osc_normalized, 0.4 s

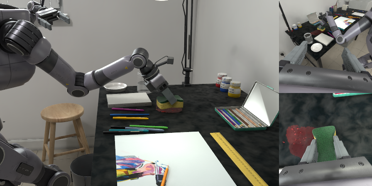R 458 -560 798, 47 -38 -80, -61 -79 1, 43. L 399 50 1062, -1 -94 -33, -97 9 -23, 94. Camera -412 -1098 1158, 74 59 -32, 62 -78 0

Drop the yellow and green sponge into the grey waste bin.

[-0.066, -0.059, -0.124, 0.000, 0.000, 0.000, 0.13, 0.000, 0.001, 0.000, 0.000, 0.000, 0.000, -1.00]
